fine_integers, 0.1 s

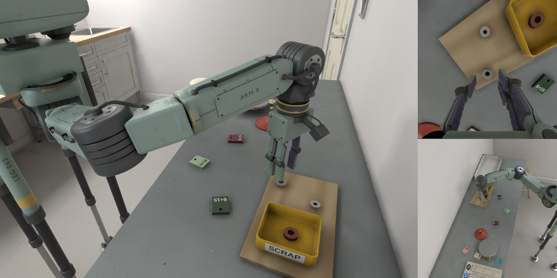R 776 187 69, 0 0 -100, -42 -91 1, 45. Camera 891 -302 452, -47 71 -53, 85 53 -5
77640,18744,6917,30638,-6730,-42,4495

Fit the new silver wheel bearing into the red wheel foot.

77641,18742,4617,30643,-6740,-50,4498
